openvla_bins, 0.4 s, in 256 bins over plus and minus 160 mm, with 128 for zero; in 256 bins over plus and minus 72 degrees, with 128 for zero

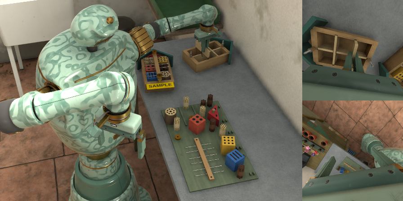R -82 125 1069, 1 74 67, -91 -27 31, 110. L 276 -265 2034, 2 74 67, -89 32 -34, 6. Base. Camera 1262, -2 -74 -67

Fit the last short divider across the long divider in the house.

128 128 128 128 128 128 255 128 132 132 128 128 128 1 128 128 128
